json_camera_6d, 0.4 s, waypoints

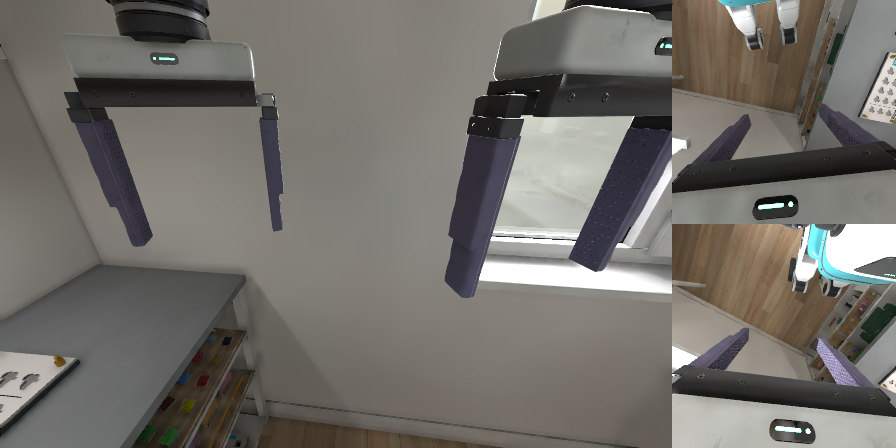R 167 35 217, 0 90 43, -97 11 -23, 128. L -137 0 279, 0 90 43, -97 11 -23, 128. Base. Head -14 25. Camera 507, 0 -90 -43
{"right": {"position": [0.167, 0.035, 0.217], "rotation": [0.249, 0.412, -0.876, -0.969, 0.106, -0.225], "gripper": 0.128}, "left": {"position": [-0.137, 0.000, 0.279], "rotation": [0.250, 0.413, -0.876, -0.968, 0.108, -0.225], "gripper": 0.128}, "base": [0.000, 0.000, 0.000], "head": [-0.253, 0.440]}

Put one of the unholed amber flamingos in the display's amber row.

{"right": {"position": [0.167, 0.035, 0.217], "rotation": [0.249, 0.414, -0.876, -0.969, 0.106, -0.225], "gripper": 0.128}, "left": {"position": [-0.138, 0.001, 0.278], "rotation": [0.250, 0.413, -0.876, -0.968, 0.107, -0.225], "gripper": 0.128}, "base": [0.107, 0.012, 0.214], "head": [-0.253, 0.440]}
